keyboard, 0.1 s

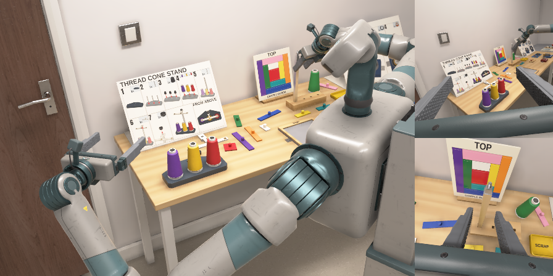R 360 806 1859, -29 74 60, 90 0 43, 44. L -277 624 1026, 32 10 94, 95 -3 -32, 128. Base. Camera 1019, -3 52 85, 100 6 0

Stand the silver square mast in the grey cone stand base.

R> a3 f6 w5
